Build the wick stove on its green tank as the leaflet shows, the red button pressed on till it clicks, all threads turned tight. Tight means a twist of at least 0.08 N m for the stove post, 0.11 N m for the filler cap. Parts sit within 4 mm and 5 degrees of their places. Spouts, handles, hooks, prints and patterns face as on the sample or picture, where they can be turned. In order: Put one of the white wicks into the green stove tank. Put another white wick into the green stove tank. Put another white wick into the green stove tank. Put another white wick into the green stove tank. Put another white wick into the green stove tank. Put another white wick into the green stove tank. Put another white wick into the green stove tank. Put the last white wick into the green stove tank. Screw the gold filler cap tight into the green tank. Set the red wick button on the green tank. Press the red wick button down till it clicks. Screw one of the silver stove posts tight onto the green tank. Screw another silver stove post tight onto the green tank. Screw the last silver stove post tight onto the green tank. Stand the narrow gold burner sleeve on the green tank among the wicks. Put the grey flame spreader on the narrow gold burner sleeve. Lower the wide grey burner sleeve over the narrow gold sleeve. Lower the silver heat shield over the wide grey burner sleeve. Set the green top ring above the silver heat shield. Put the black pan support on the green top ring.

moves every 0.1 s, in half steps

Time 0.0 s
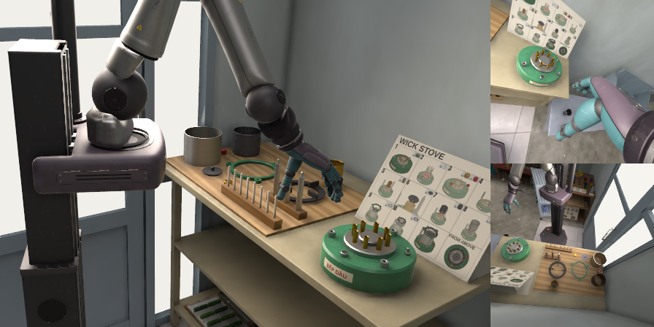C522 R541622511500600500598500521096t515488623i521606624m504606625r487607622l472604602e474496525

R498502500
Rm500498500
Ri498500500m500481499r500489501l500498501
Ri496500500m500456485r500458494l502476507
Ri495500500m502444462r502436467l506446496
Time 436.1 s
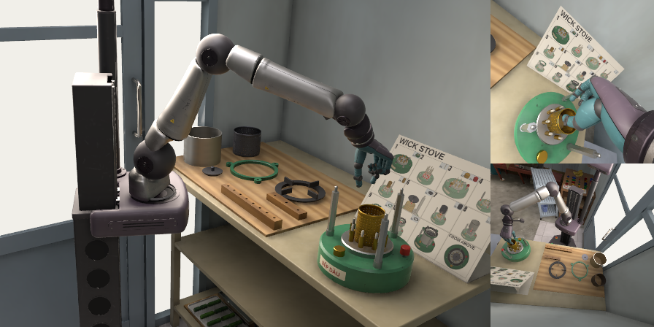C522 R588636571500600500584500554020t515522625i515569625m507543574r490541566l478539560e485562576

R450522631500468500500t501505499i501492499m500500499r500500499l501500499
R445530634500468500500t500504500i500498500m499500500r500499500l501500500
R442534633502468500500t501507499i501494499r500500499
R438534633502468500500t500503500i500502500r500499500
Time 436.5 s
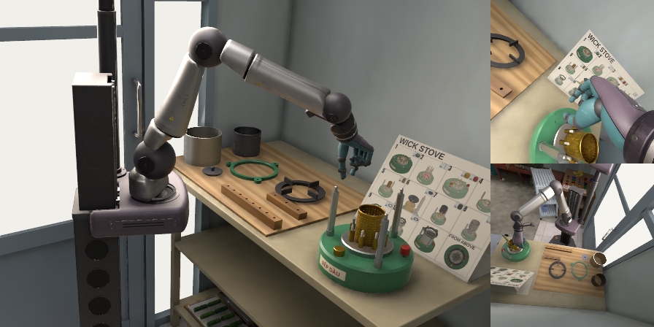C522 R581640590500600500575500566014t515525624i515565625m506543574r490540566l479539559e480559581

R436534632502468500500
R432534629500468498500
R429534627500468498500
R423534626500470498500r500501500
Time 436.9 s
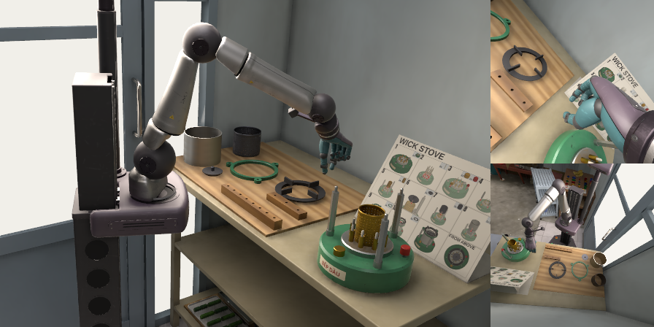C522 R569646613501600500560499580014t515526624i516567625m506543574r490540566l479539559e476557584

R421534623502470500500e479490526
R417534622502468500500
R416534618502468500500
R412534617502468500500
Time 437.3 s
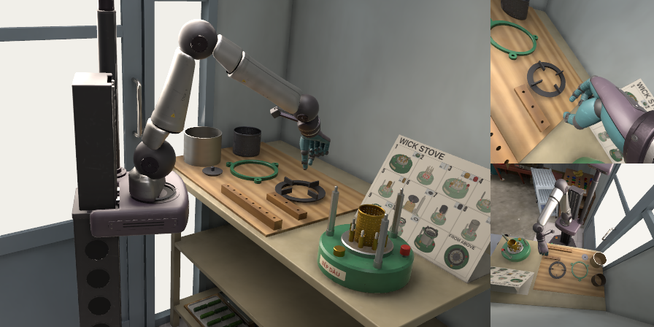C522 R558650630501600501548499588014t515526624i516567625m506544574r490540566l479539559e473555588

R408534615502468500500
R405534612502468500500
R403534610502468500500
R400532607500468500500
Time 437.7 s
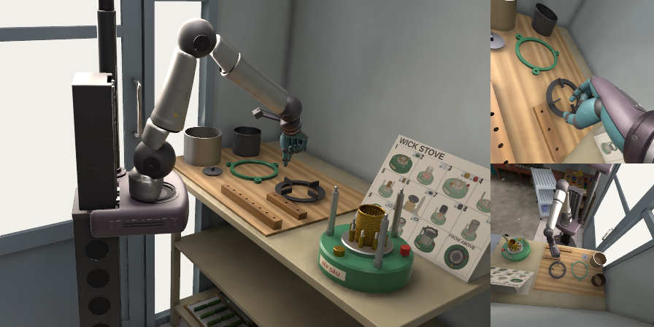C522 R542656651500600502530498595014t515526624i516567625m506543574r490540566l479539559e472555590

R398532605500468500500
R397532602502468498500
R395532600502468500500
R393532599502468500500
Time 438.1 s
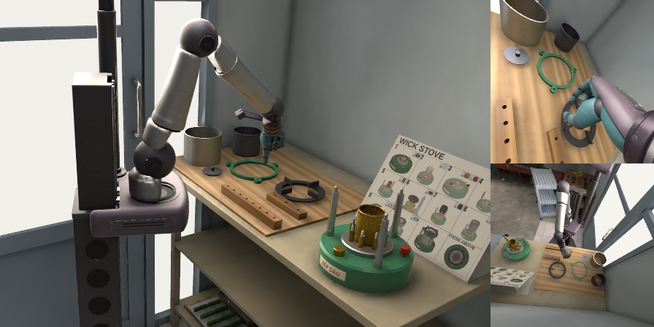C522 R528660666500600502515498599014t515526624i516567625m506544574r490540566l479539559e473555593

R390532597502470500500
R388532594502468500500
R384530592502468500500
R383530589502468500500
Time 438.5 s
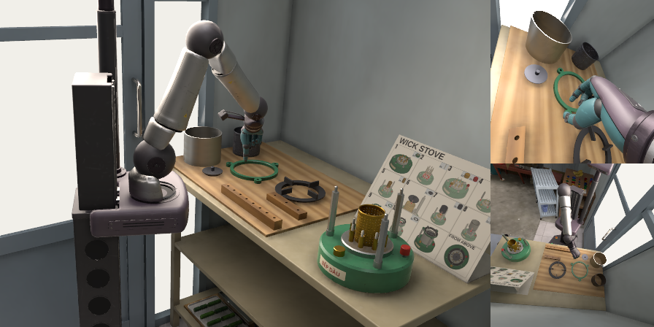C522 R508666683500600502495498600014t515526624i516567625m506544574r490540566l479539559e477557598

R383530587502468500500
R382532585502470500500
R387538580502470500500
R396548572502472500500
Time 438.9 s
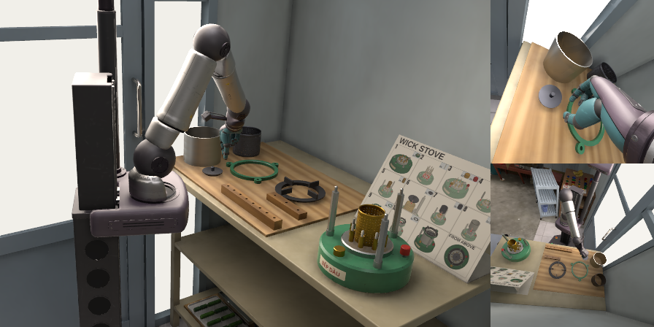C522 R492670695499600503480497598014t515526624i516567625m506544574r490540566l479539559e481560606

R418554555502476500500
R448554535502482500500
R472542517
R489526504
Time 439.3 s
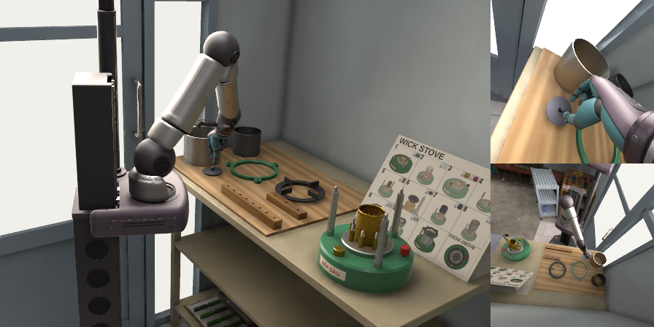C522 R482679703499600503469497595014t515526624i516567625m506544574r490540566l479539559e488565614

hold
R498504498500498498500
hold
hold
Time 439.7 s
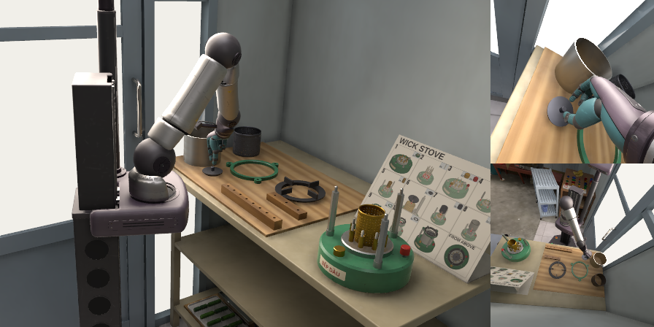C522 R482680703499600503468497595014t515526624i516567625m506544574r490540566l479539559e489566615

R498500498500500500500
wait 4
R499502496
hold
hold
hold
R500510498
R500520498
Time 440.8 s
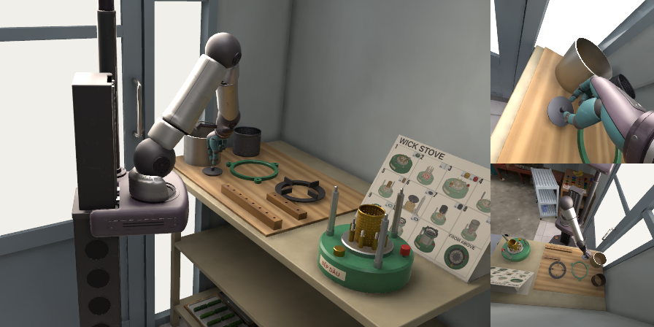C522 R482680703499600503468497595014t515526624i516567625m506544574r490540566l479539559e489566615

R500532498
R498540498
R499536496502500500500
R499526496
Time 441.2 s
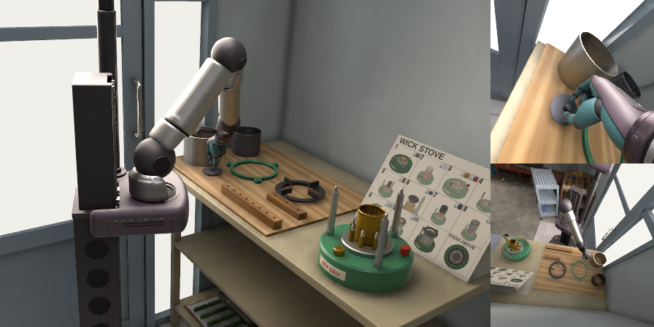C522 R482685703499600503468497595014t515526624i516567625m506544574r490540566l479539559e493570617

R498514498
hold
hold
R498502498
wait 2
Rt500504500i500497500
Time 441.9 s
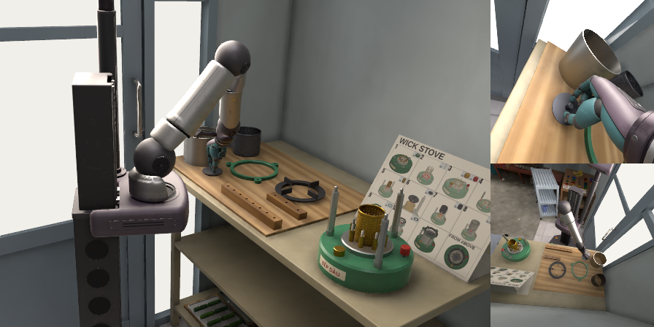C522 R482687702499600504468496595014t515526624i516567625m506544574r490540566l479539559e495571617

hold
Rt500504500i500497500
Rt500504500i500496500
Rt500504500
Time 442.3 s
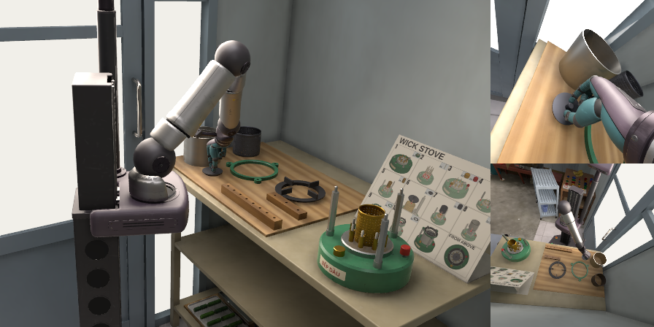C522 R482687702499600503468496595009t515530624i516563625m506543574r490540566l479539559e495571617

Rt500504500i500496500
Rt500504500i500496500
Rt500505500i500496500
Ri500501500
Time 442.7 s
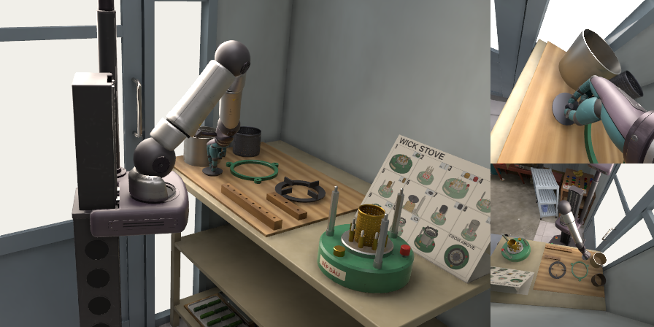C522 R482687702499600504468496595003t515534625i516560626m506543574r490540566l479539559e495571617

Rt500503499i500497499
Rt500508497i501491497m500500498r500500498l500501499
Rt501512495i502486495m501500497r500500497l500500497
Rt501513495i502486495
Rt501509497i502491497m500500497r500500497l501500497
Rt501505499i501495499m500500497r500500497
